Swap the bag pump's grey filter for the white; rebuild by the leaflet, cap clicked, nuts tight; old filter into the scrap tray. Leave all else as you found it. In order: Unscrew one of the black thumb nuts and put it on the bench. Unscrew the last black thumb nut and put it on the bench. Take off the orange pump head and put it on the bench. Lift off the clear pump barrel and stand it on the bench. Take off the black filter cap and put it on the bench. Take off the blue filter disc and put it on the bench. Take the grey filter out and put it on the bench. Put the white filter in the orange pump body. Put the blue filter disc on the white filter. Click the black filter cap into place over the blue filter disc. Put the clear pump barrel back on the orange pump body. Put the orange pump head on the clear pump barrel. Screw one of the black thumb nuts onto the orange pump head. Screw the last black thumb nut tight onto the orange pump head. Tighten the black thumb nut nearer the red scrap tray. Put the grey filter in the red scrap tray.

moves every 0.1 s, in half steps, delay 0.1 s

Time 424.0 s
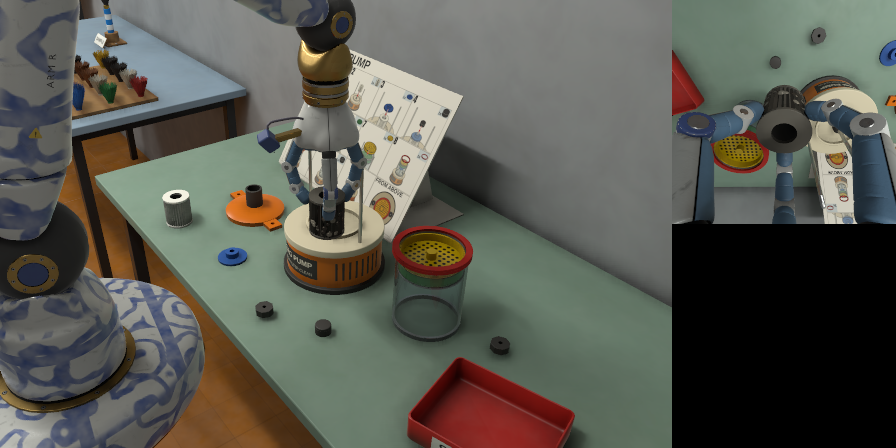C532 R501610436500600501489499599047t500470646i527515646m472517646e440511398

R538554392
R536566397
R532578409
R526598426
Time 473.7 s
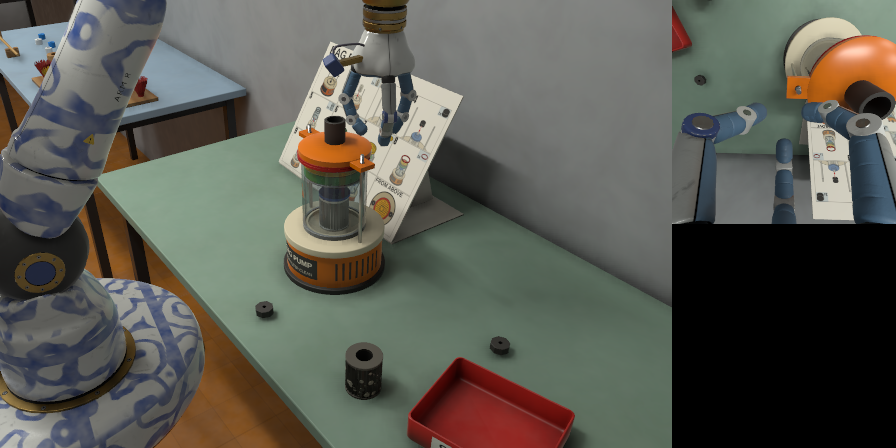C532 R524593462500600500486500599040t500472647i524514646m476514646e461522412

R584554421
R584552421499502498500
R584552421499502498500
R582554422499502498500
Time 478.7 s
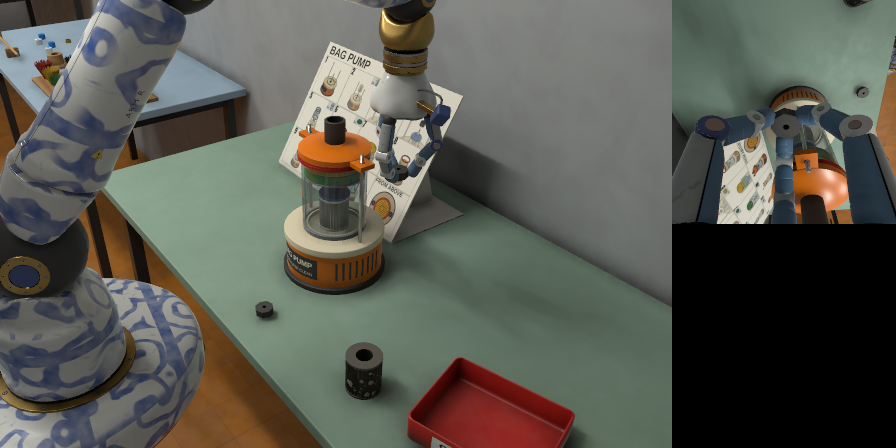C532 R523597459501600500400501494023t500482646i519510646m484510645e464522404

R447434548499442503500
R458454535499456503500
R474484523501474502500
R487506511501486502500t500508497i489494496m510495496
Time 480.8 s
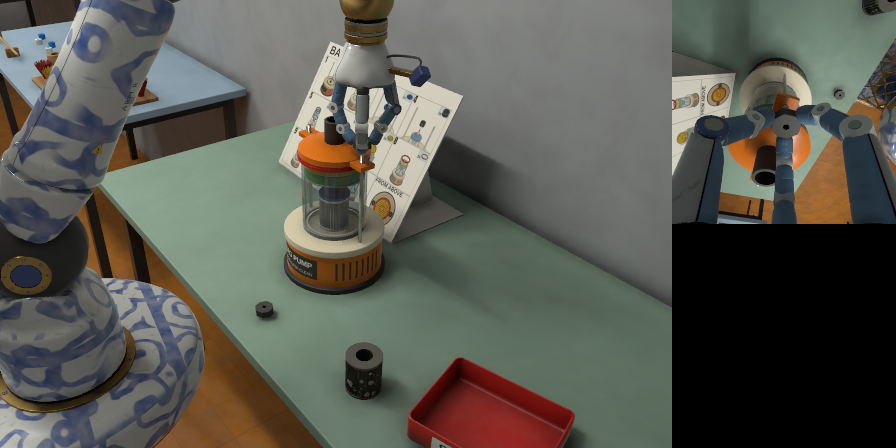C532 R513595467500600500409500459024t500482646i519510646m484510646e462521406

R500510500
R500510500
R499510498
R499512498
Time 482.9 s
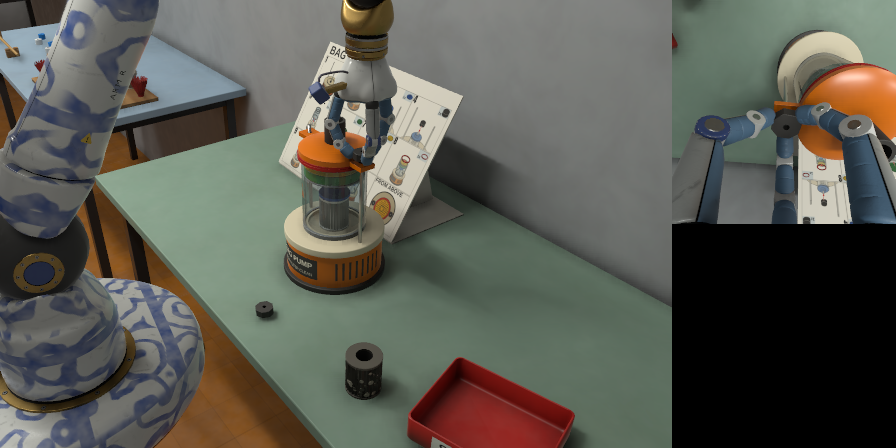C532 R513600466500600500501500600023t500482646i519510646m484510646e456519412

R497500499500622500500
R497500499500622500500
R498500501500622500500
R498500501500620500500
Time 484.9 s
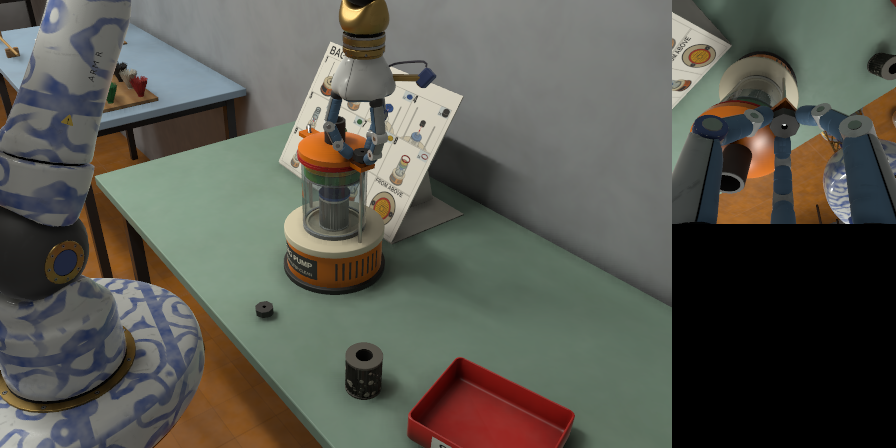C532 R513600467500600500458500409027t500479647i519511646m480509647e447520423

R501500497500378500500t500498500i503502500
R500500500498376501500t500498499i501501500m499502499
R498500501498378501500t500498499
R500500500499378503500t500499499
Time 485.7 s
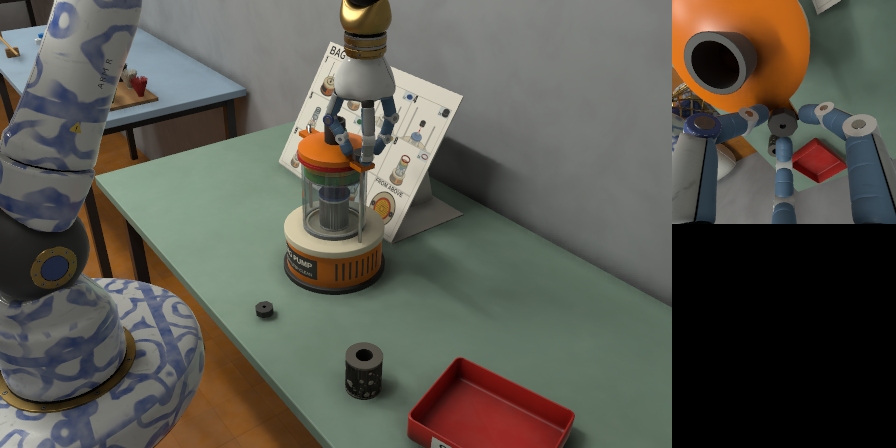C532 R513599467500600500597500478035t500475646i522512647m478513646e451519417

R500500500499378503500m499500500
R500500500498378501500
R501500502498378501500i500501500
R500500500500378500500
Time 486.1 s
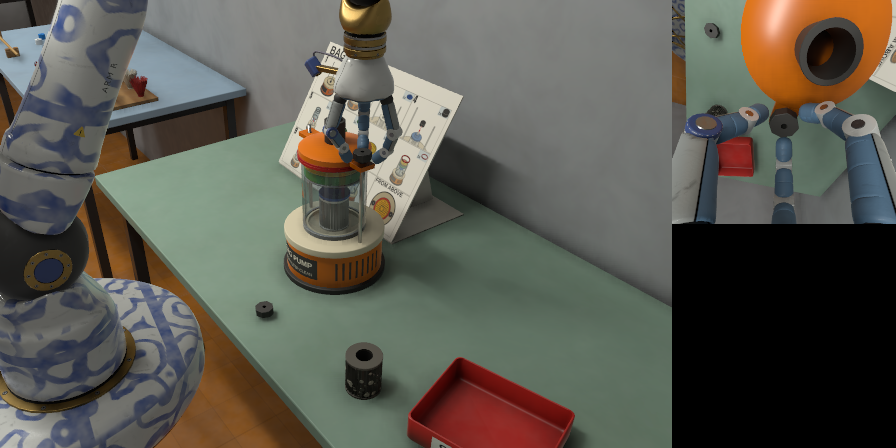C532 R513599467500600500578500562035t500475647i522513647m478513646e453519415

R500500500501378502500
R500500500498378501500t500499500
R500500500498378501500
R500500500500378500500
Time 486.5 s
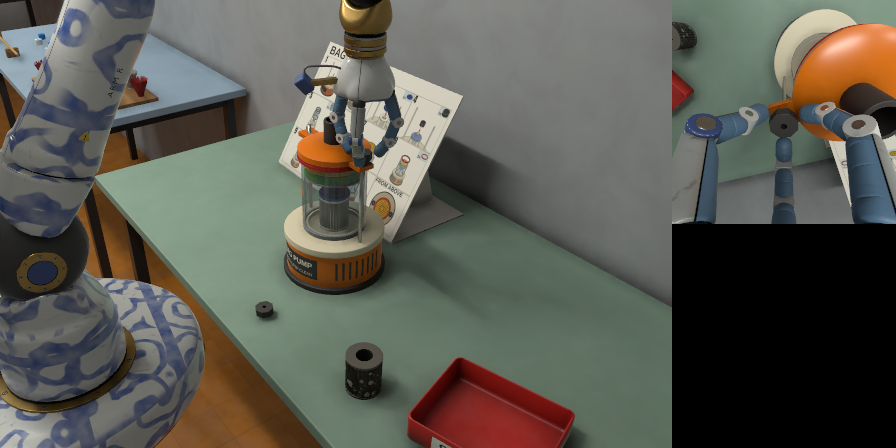C532 R513599467500600500501500600036t500474647i522513647m477513646e456519412

R500500500500378500500
R500500500500378500500
R500498500500378500500
R500500500500378500500
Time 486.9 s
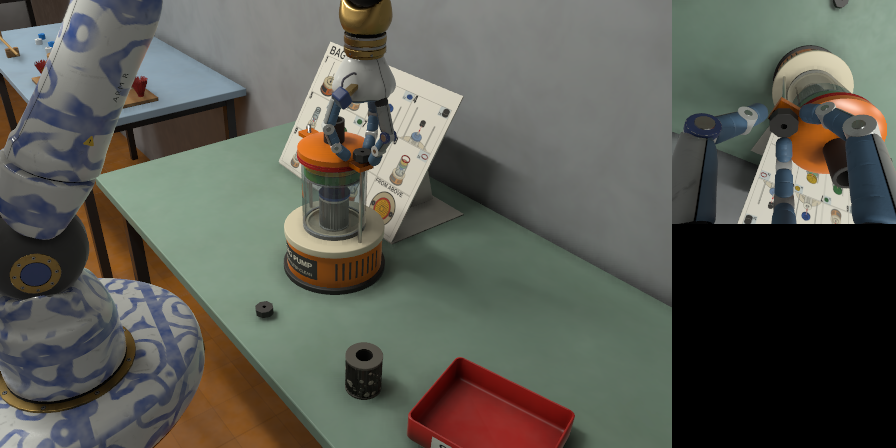C532 R513599467500600500423500563036t500474647i522513647m477513646e458520409

R500500500500378500500
R498502501500378500500t500505500i496497500m504498500
R499502498500378500500
R500502500500404500500t500505500i496497500
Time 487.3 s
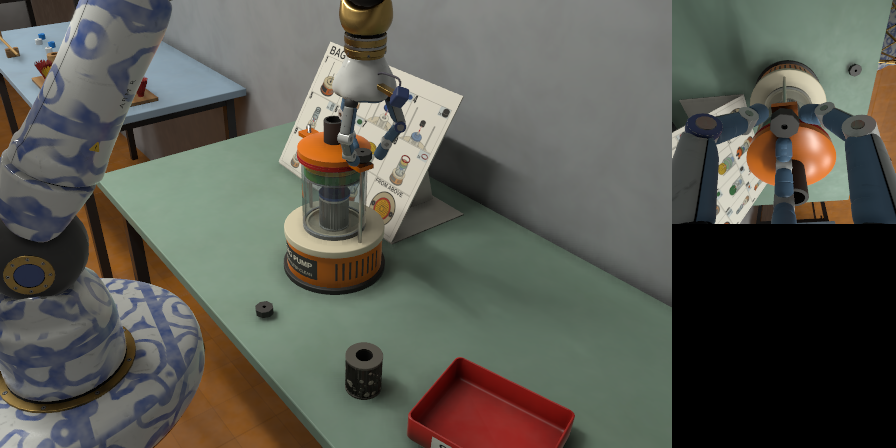C532 R513600467500600500402500480030t500477647i520512647m480511646e461521406

R500502500500452500500t500505500i495497500m504498500
R500500500t500505500i499499500m504498500
Rt500501499i498498499m501500500
Rt500505497i493495496m506497497
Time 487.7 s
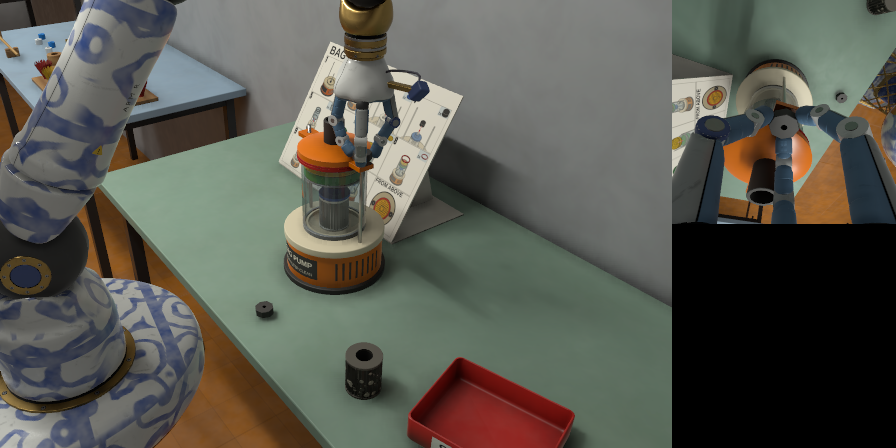C532 R513600467500600500409500459026t500480647i518512647m482511647e462521406

R500500500500526500500t500509495i488492493m510494494
R500500500500574500500t500508497i490493495m509495496
R500500500499608498500
R500498500500620500500t500508497i489493495m509493496
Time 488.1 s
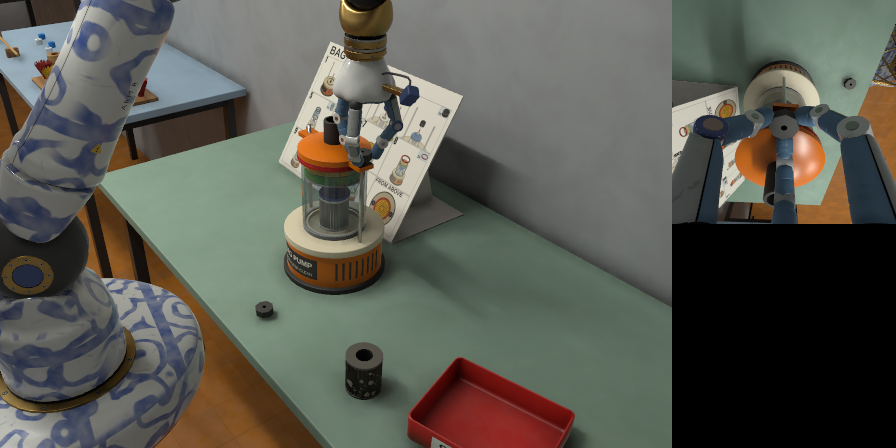C532 R513600467500600500400500503024t500480646i517510646m483511646e460520407

R502498499500622500500t500510496i487493494m510493495
R502500499500622500500t500511495i486492493m511492494
R500500500500622500500
R500498500500622500500m511491494
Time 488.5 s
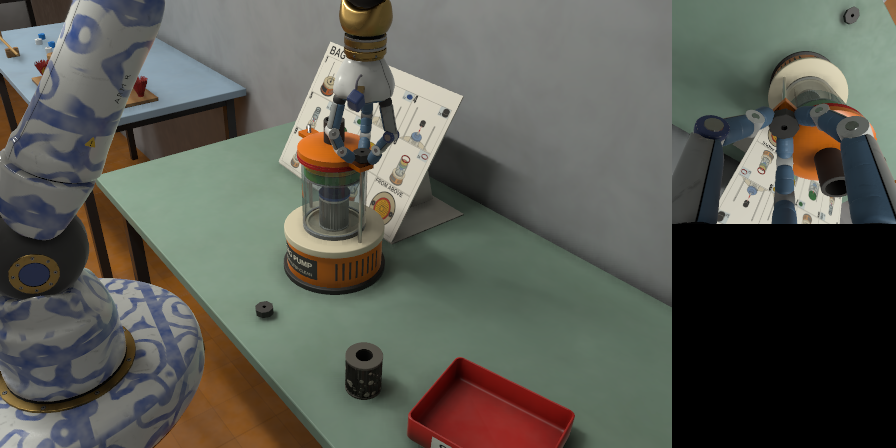C532 R513600467500600500439500580023t500481646i517510646m483511646e458520410

R500498500500622500500i486492493
R500498500500620500500
R500498500500622500500
R500498500500622500500
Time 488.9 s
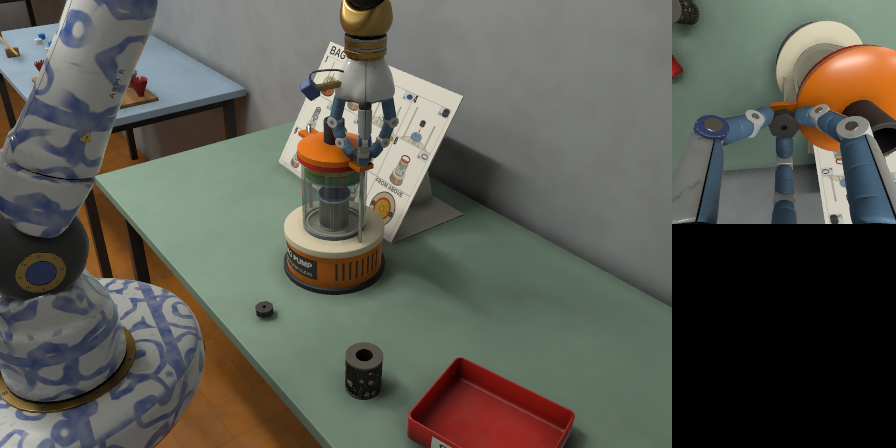C532 R513600467499600500523500597023t500480646i517510646m483510646e455519413

R499498498501622497500
R499498498501620497500
R500498500500622500500
R502498499500622500500
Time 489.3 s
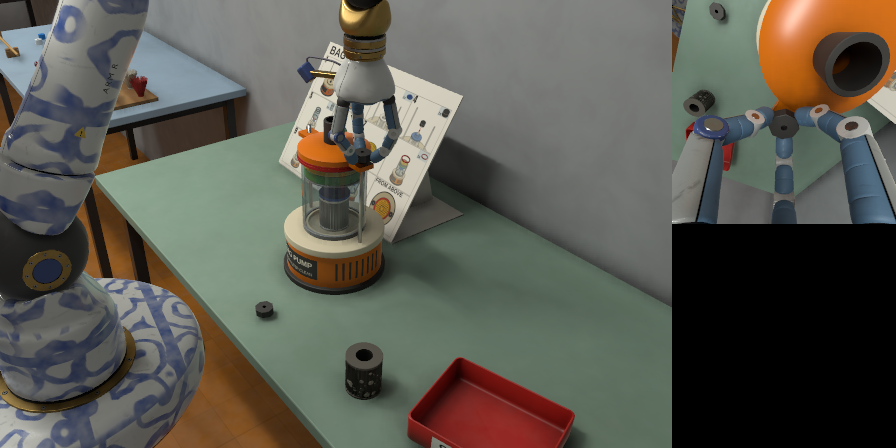C532 R513600467500600500590500544023t500480646i517510646m483510646e453519416

R500498500502622499500
R500498500502620499500
R500498500502620499500
R500498500500622500500
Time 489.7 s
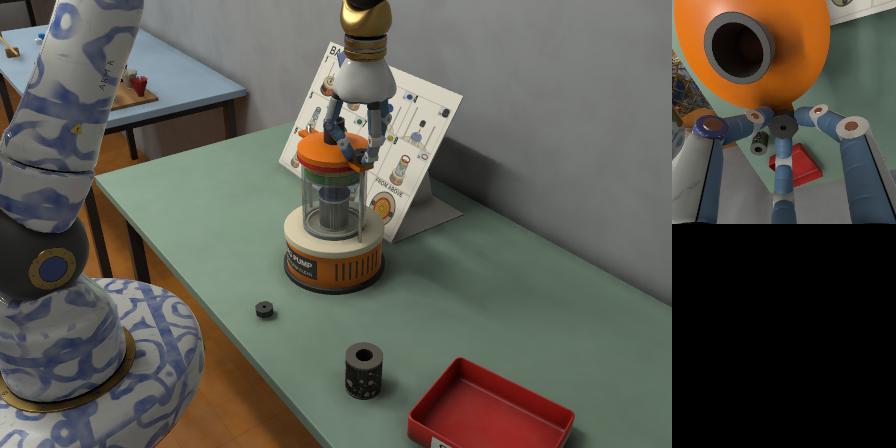C532 R513600467500600500591501458023t500480646i516510646m483510646e451519418

R500498500500622500500
R502500499499622498500
R502498499499622498500
R502498499501622497500
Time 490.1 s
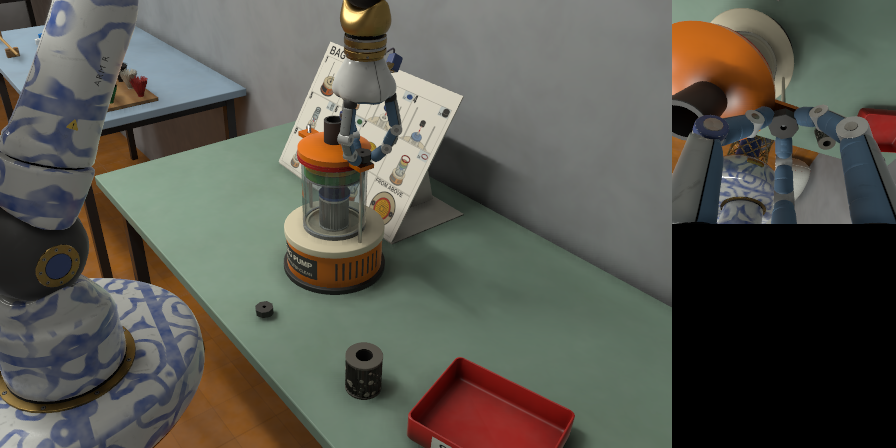C532 R513600467500600500524500403023t500481646i516510646m483510646e449520421

R502498499501620497500
R500498500502622499500i488492494m512491493
R502496499500598500500t500505498i494496497m506495497
R502494499500556500500t500500499i500499500m501500500
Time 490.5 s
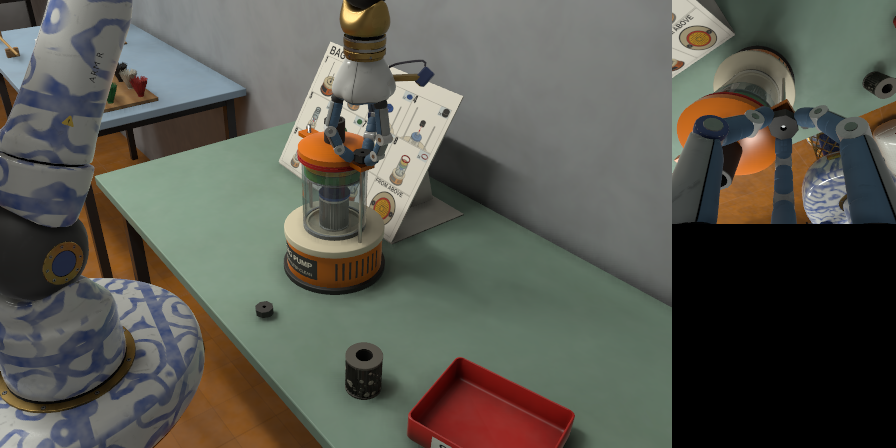C532 R513600467500600500445500416024t500480646i516511646m482510646e447520424

R502494499499494498500t500499500i501500500m499500500
R500494500500430500500t500498500i501501500m499500500
R500496500498390501500t500498500i502501499m499500499
R500500500498378501500t500497500i502501500m498501500
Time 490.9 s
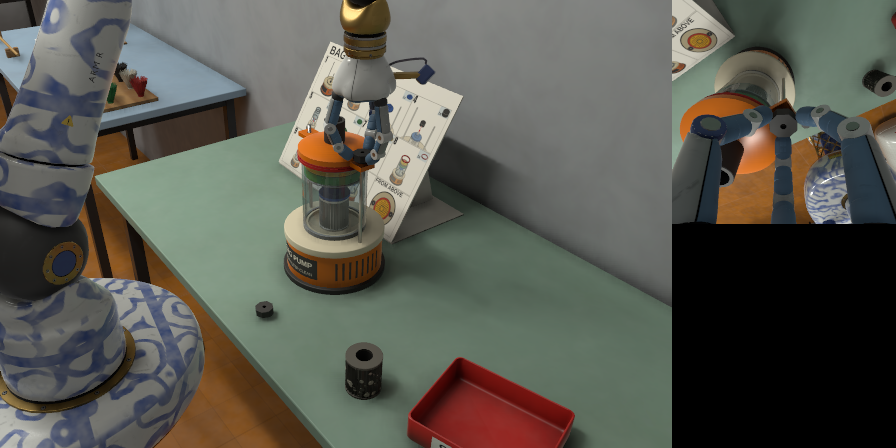C532 R513599467500600500479500402028t500478646i518512647m480510647e447520422

R499500498500378500500t500497500i503501500m497502500
R500500500500378500500t500498500m498502500
R500500500498378501500i503501500
R500500500498378501500t500499500m500501500
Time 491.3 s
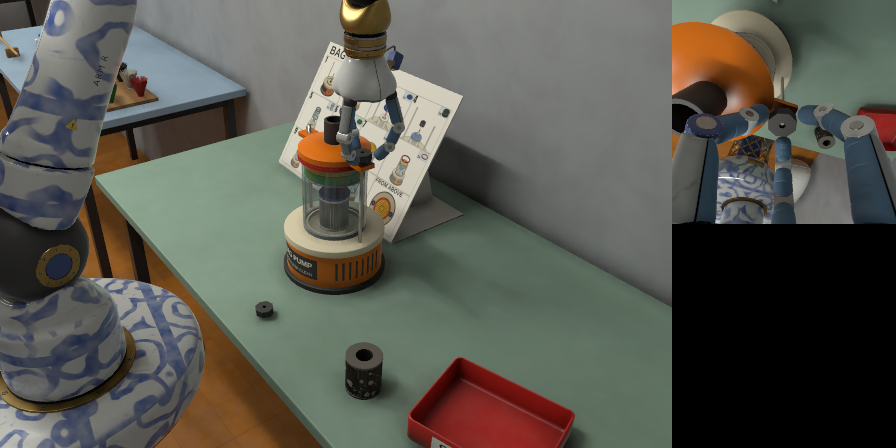C532 R513599467500600500563500422034t500475646i521513647m477512647e450519419

R500500500499378503500i502500500
R500500500501378502500
R500500500500378500500
R498500501500378500500
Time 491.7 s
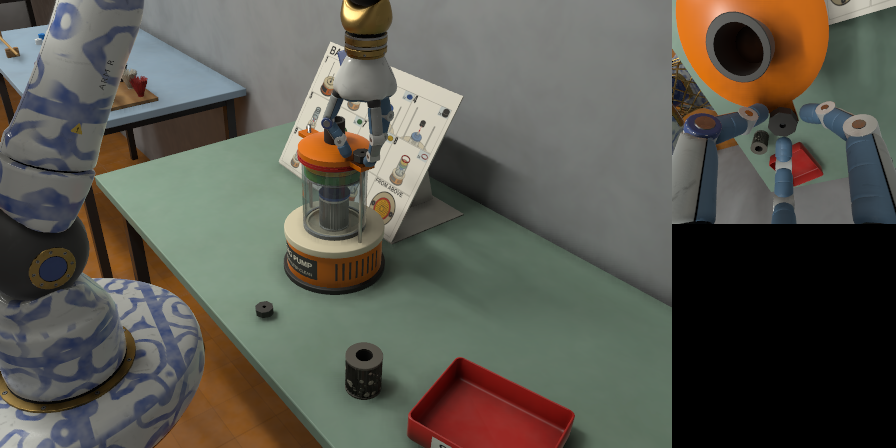C532 R513599467500600500600500500036t500474646i522513647m478513647e452519417

R498500501498378501500
R500500500498378501500
R502500499498378501500
R500500500500378500500
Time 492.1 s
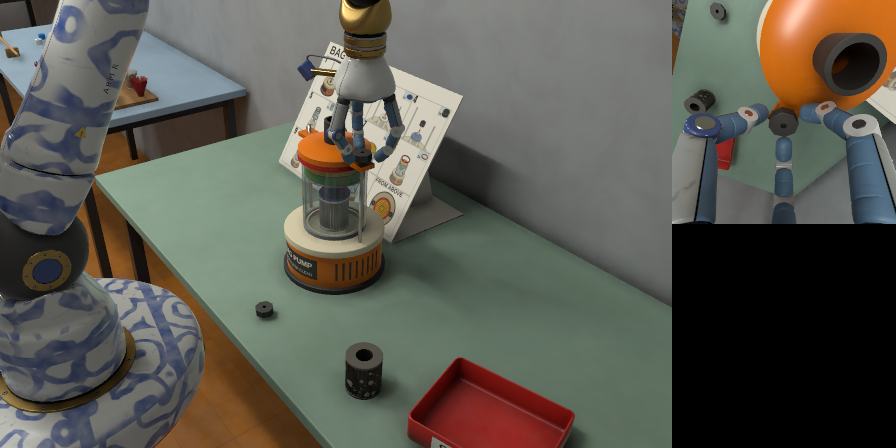C532 R513599467500600500562500578036t500474646i522513647m478513647e454519414

R500500500500378500500
R497498499498378501500
R500500500498378501500
R500500500498378501500
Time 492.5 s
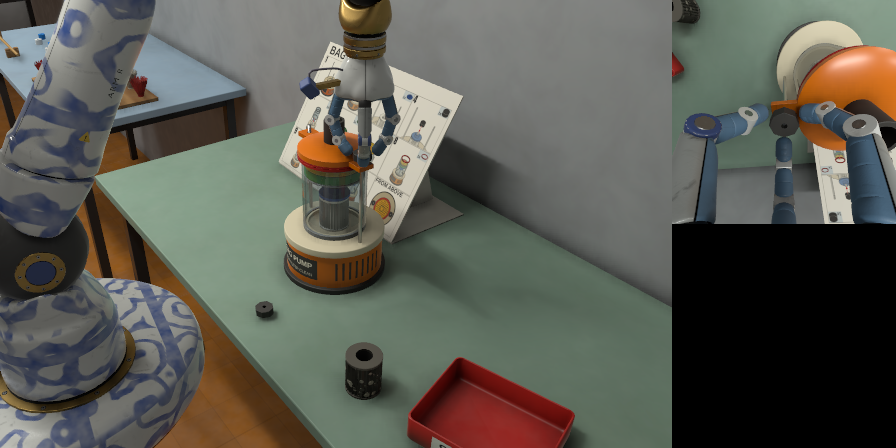C532 R513599467500600500479500598036t500474646i522513647m478513647e456519412

R500500500500378500500
R498500501500378500500
R500500500500378500500
R500500500500378500500
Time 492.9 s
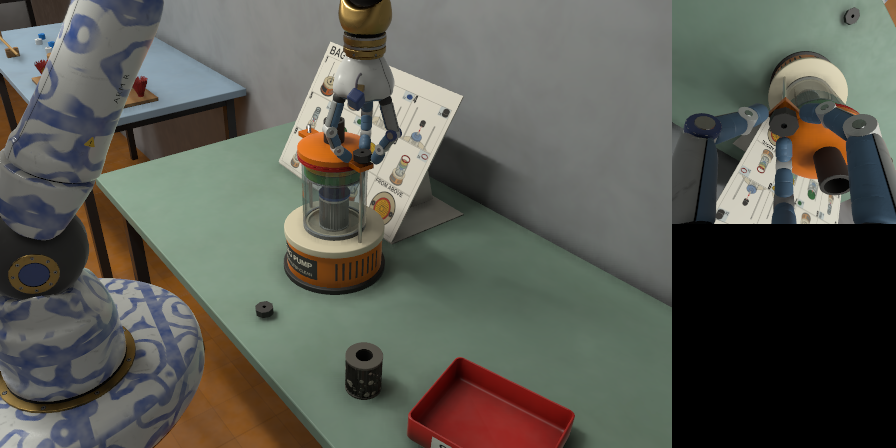C532 R513599467500600500411500545036t500474646i522513647m478513647e459520409

R500500500500376500500t500505500i496498500m505497500
R500502500500378500500
R500502500500406500500t500505500i496497500
R500502500500452500500t500505500i496497500m505497500
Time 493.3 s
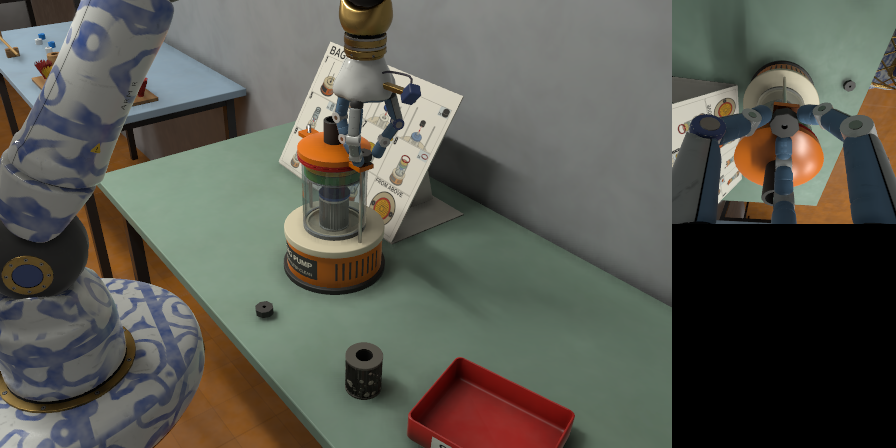C532 R513600467500600500406500465028t500479647i519512647m481510647e462521406

Rt500500501i500499500m505497500
Rt500503499i496498498m505498498
Rt500507496i491495495m509496495
R500500500500528500500t500511494i486492492m514493492
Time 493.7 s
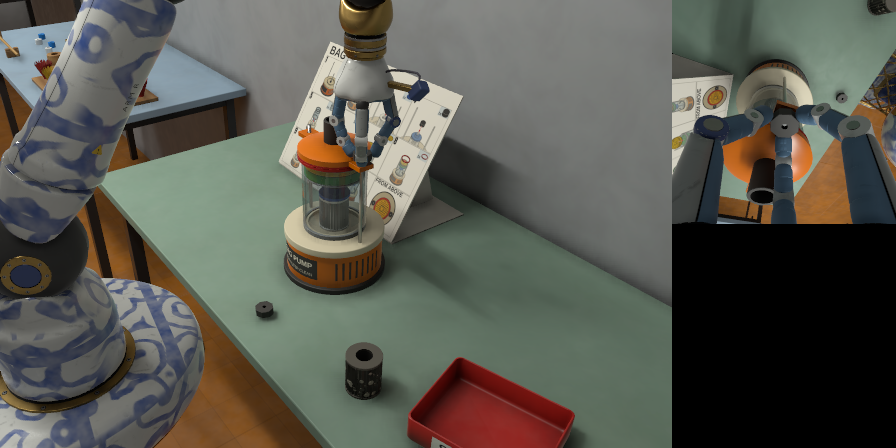C532 R513600467500600500409500459025t500480647i518511646m483509647e462521406

R500500500500574500500t500509496i488493495m512494494
R500498500500608500500i488495495m511493494
R500498500500620500500t500509496i487495494m512492493
R500498500500622500500t500510496i486495494
